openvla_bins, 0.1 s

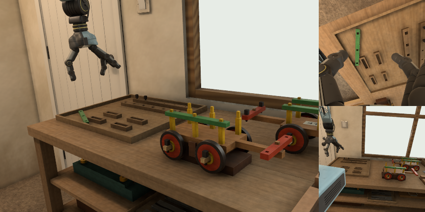R -304 -142 1272, 12 95 29, 89 -23 39, 103, tips 0 -69 176, 30 124 157, 0 58 178, -30 124 157. Camera 1181, -6 -96 -26

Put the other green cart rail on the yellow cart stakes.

124 148 126 127 129 129 145 128 130 128 128 128 128 128 125 128 128 128 128
